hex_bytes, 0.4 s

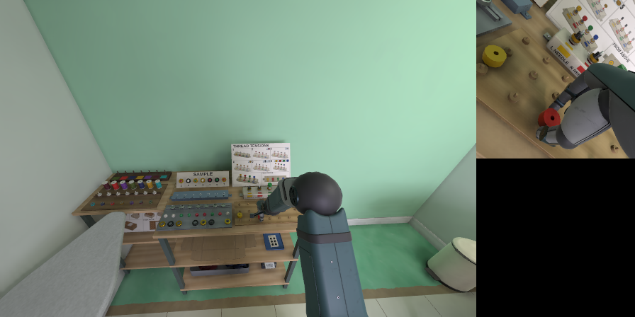R 122 732 579, 0 100 0, -8 0 100, 14, tips 15 25 125, 15 65 126, 7 43 74. Camera 764, 0 52 85, 100 0 0

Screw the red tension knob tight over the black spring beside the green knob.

8018037F4800800800FFF80D85B7D88187AE7D880A8027E3
